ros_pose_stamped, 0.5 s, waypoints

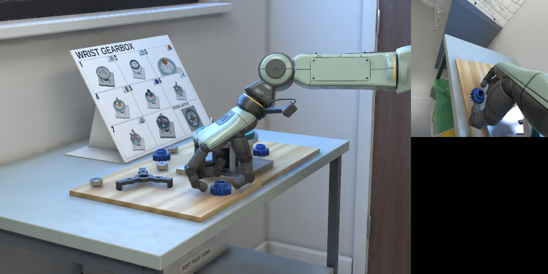R 389 256 20, 1 2 -100, 57 82 2, 33, tips 21 21 132, 21 92 133, 8 53 89, -13 49 80. Camera -422 1288 451, 62 -75 -24, -78 -63 -2
pose: {position: {x: 0.3887, y: 0.2561, z: 0.0203}, orientation: {x: 0.301, y: 0.954, z: 0.010, w: 0.004}}
gripper: {position: 0.0327}
thumb: {thumb_x: 0.0211, thumb_y: 0.0206, thumb_z: 0.1322}
index: {index_x: 0.0214, index_y: 0.0921, index_z: 0.1334}
middle: {middle_x: 0.0076, middle_y: 0.0526, middle_z: 0.0895}
ring: {ring_x: -0.0131, ring_y: 0.0487, ring_z: 0.0797}

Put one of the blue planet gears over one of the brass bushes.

pose: {position: {x: 0.3889, y: 0.2562, z: 0.0191}, orientation: {x: 0.301, y: 0.954, z: 0.010, w: 0.004}}
gripper: {position: 0.0244}
thumb: {thumb_x: 0.0221, thumb_y: 0.0256, thumb_z: 0.1292}
index: {index_x: 0.0225, index_y: 0.0866, index_z: 0.1305}
middle: {middle_x: 0.0074, middle_y: 0.0529, middle_z: 0.0893}
ring: {ring_x: -0.0131, ring_y: 0.0487, ring_z: 0.0798}
